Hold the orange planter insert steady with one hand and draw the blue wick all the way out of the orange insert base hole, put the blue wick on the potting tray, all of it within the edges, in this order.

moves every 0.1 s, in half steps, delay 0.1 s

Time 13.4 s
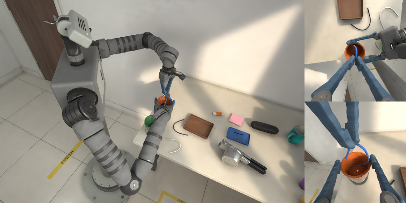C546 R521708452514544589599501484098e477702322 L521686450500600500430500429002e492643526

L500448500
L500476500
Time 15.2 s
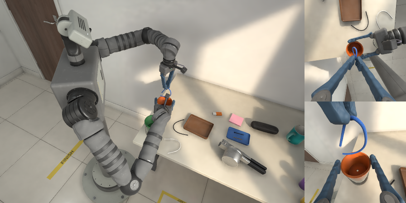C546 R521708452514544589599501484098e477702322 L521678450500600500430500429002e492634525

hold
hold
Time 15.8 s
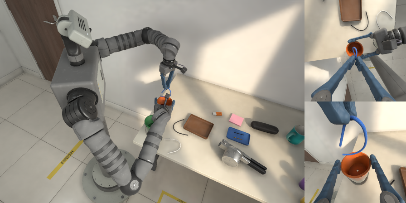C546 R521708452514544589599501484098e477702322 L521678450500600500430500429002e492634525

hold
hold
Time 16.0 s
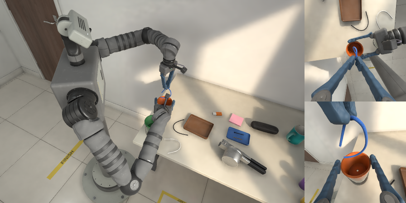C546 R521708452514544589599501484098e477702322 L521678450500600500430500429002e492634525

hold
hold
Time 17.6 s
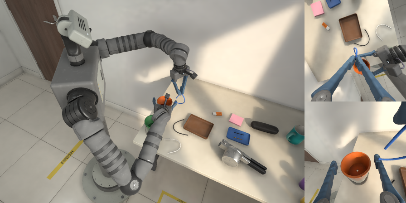C546 R521708452514544589599501484124e477702322 L543680438516599496415511448002e495634515

R497488492 L607536447495536472500
R497476483 L604540448495534472500
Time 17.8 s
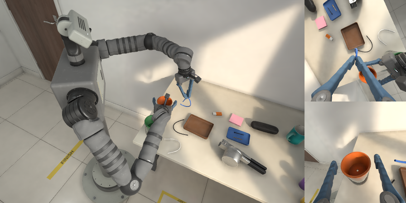C546 R521708452514544589599501484124e477702322 L552682434523597493411517457002e497636510

R492452464 L600550448496536470500
R487434446 L597558449496536470500e506562461
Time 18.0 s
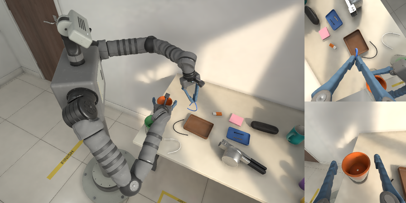C546 R520706450514544589599501484124e477701321 L561686429529595489409524466002e498639506

R481426430 L591570453495536472500e502572466
R474428421 L580578459495534472500e498578475
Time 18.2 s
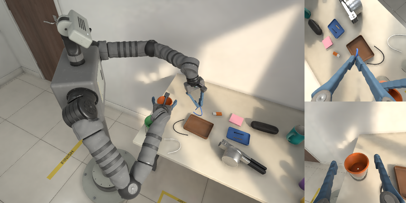C546 R519699445514544589599500484124e477698317 L570691425535592484408531476002e498644503

R467440416500500500500 L559590469495534472500e492584494
R462452413 L537594481495536472500e486590518
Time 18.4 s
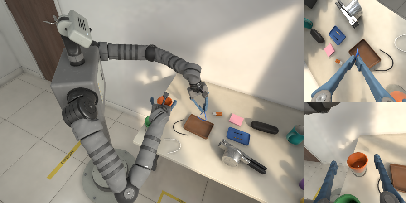C546 R517693438515544589599500484124e475693310 L577698421540589479409538486002e499650499

R462470422 L507592494497536472500
R467482437 L481582503496536474500
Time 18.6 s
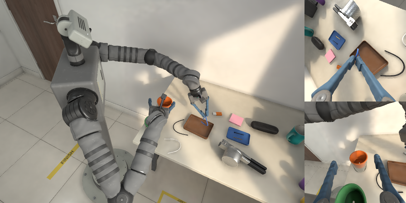C546 R513689430515544589599500483124e470688303 L580706420545585474411545495002e498657500

R478494462 L459572508495534476500
L451564511496530479500
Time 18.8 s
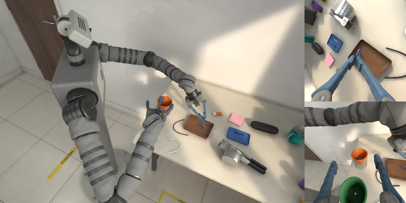C546 R510688425515544589599500483124e465683297 L578713420549581468415552504002e495665505

R497500497 L451562511498520486500
L456558511
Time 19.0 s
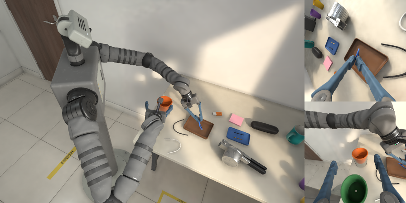C546 R510688424515544589599500484124e463681295 L573719421551578463419558511002e492671512

L468550508
L481542505
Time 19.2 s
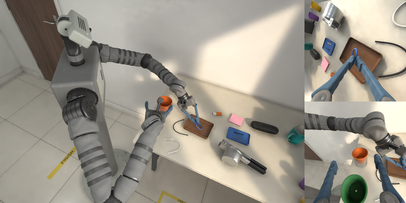C546 R510688424515544589599500484124e463681295 L569724422551577462420559512002e489675515

L493526501
hold
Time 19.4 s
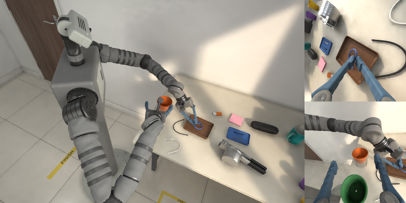C546 R510688424514544589599501484124e463681295 L568727422551577461420559512002e488678517

hold
hold
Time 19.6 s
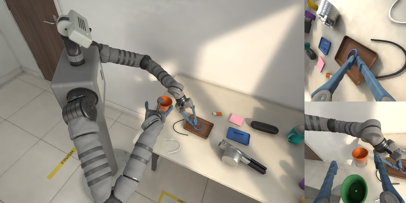C546 R510688424514544589599501484124e463681295 L568728422551577461420559512002e488679517

hold
L500500500500500500514
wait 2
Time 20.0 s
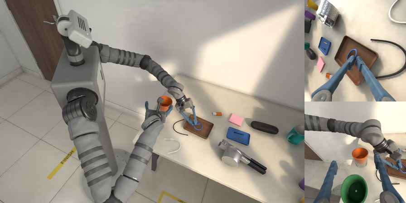C546 R510688424514544589599501484124e463681295 L568728422551577462420559512002e488679517

hold
L500496500
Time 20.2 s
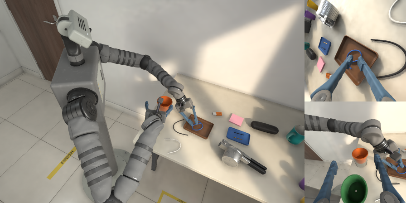C546 R510688424514544589599500484124e463681295 L568728422551577461420559512016e488679517

L500482500
L499462502500500500508
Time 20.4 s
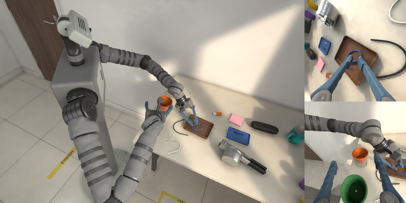C546 R510688424514544589599500484124e463681295 L568728422551577461420559512016e488679517

L497432503
L494408504500500500526
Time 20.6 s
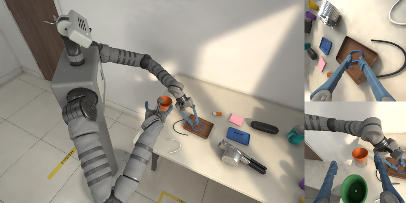C546 R510688424514544589599501484124e463681295 L568725422551577462420559512024e488677517

L490390509e513444519
L485388513500500500530
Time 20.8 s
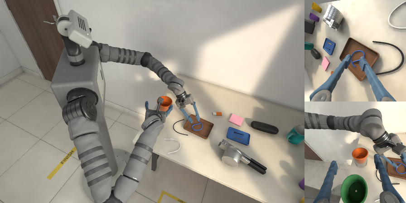C546 R510688424514544589599501484124e463681295 L567718423551577461420559512040e489673518

L481404513
L481426513
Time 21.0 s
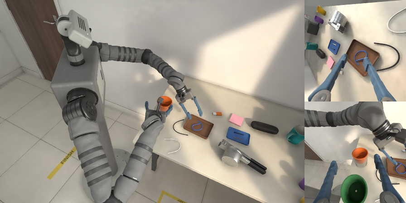C546 R510688424514544589599501484124e463681295 L566708424552577461421560512066e490668520

L487456510
hold
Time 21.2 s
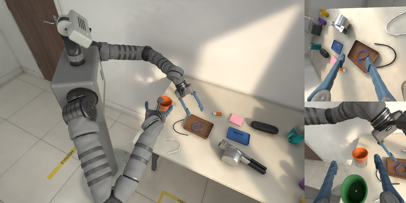C546 R510688424514544589599501484124e463681295 L564701425552576461421560512070e491664522

hold
hold
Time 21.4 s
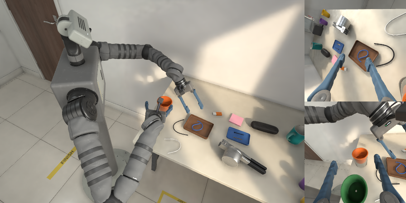C546 R510688424514544589599501484124e463681295 L564698426551577461421559512070e491662523

hold
hold
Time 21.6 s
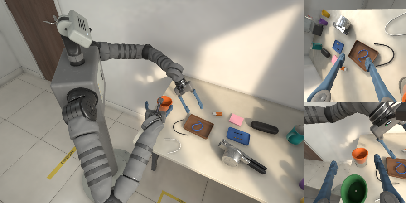C546 R510688424514544589599501484124e463681295 L564698426551577461420559512070e491662523

hold
hold
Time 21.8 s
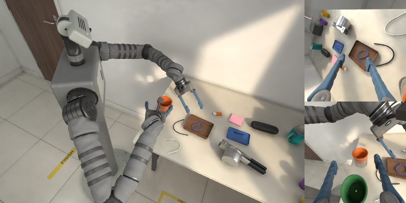C546 R510688424514544589599501484124e463681295 L564698426551577461420559512070e491662523

hold
hold
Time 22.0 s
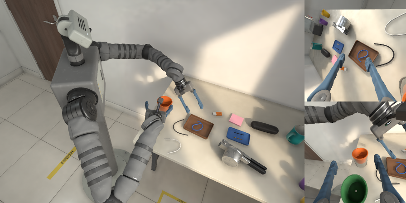C546 R510688424514544589599500484124e463681295 L564698426551577461420559512070e491662523

hold
hold
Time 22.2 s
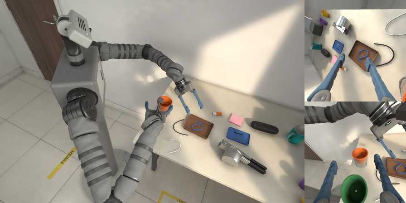C546 R510688424514544589599500484124e463681295 L564698426551577461420559512070e491662523

done
